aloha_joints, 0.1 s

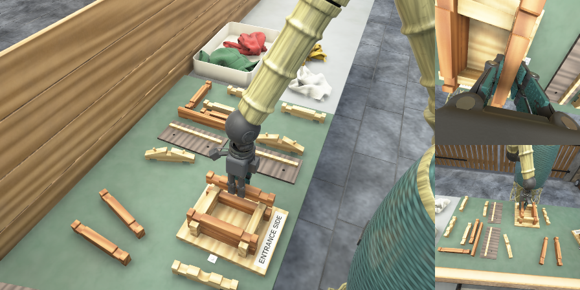R joints 147 1 28 127 -35 -28 45, 539 -18 120, 0 0 -100, 18 -98 0, 23. Torso joints 613. Base. Camera 231 499 880, 42 -57 -70, -81 -59 -1
[2.572, 0.017, 0.491, 2.222, -0.605, -0.487, 0.784, 0.21, 0.613, 0.000, 0.000, 0.000]

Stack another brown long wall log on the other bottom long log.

[2.566, 0.012, 0.487, 2.219, -0.607, -0.480, 0.785, 0.00, 0.613, 0.000, 0.000, 0.000]
